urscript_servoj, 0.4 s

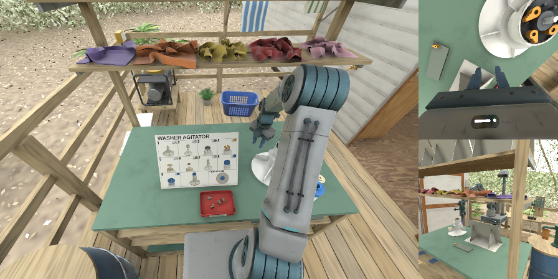R joints 21 34 7 101 -5 46 -138, 556 -139 215, -1 0 -100, -80 -60 1, 31. Torso joints 612. Base. Camera 3 145 825, 70 -4 -71, -6 -100 0
servoj([0.3591, 0.5916, 0.1152, 1.7620, -0.0905, 0.8041, -2.4136])
rq_move(182)
set_torso([0.612])
set_base([0.000, 0.000, 0.0000])

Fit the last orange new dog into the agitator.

servoj([0.3108, 0.8282, 0.1133, 1.3742, -0.0933, 0.9405, -2.3444])
set_base([0.000, 0.000, -0.0002])
